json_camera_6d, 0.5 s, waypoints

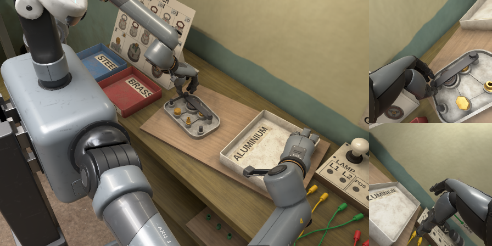R 293 87 1000, 29 29 91, 38 -91 17, 96, tips 17 -13 122, 29 106 123, 6 107 125, -18 107 121. L 5 -115 1357, -3 68 73, -81 41 -42, 23, tips 16 -27 124, 25 -67 125, 6 -66 125, -13 -40 66. Camera 969, 2 -70 -72
{"right": {"position": [0.293, 0.087, 1.000], "rotation": [-0.877, -0.297, 0.377, 0.380, -0.910, 0.169], "gripper": 0.096, "thumb": [0.017, -0.013, 0.122], "index": [0.029, 0.106, 0.123], "middle": [0.006, 0.107, 0.125], "ring": [-0.018, 0.107, 0.121]}, "left": {"position": [0.005, -0.115, 1.357], "rotation": [0.588, 0.601, -0.542, -0.809, 0.413, -0.419], "gripper": 0.023, "thumb": [0.016, -0.027, 0.124], "index": [0.025, -0.067, 0.125], "middle": [0.006, -0.066, 0.125], "ring": [-0.013, -0.040, 0.066]}}

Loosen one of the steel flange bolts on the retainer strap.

{"right": {"position": [0.293, 0.087, 1.000], "rotation": [-0.877, -0.297, 0.377, 0.381, -0.909, 0.169], "gripper": 0.096, "thumb": [0.017, -0.013, 0.122], "index": [0.029, 0.106, 0.124], "middle": [0.006, 0.107, 0.125], "ring": [-0.018, 0.107, 0.121]}, "left": {"position": [0.005, -0.112, 1.361], "rotation": [0.288, 0.701, -0.652, -0.957, 0.192, -0.217], "gripper": 0.013, "thumb": [0.017, -0.033, 0.124], "index": [0.025, -0.062, 0.125], "middle": [0.006, -0.061, 0.124], "ring": [-0.013, -0.041, 0.066]}}
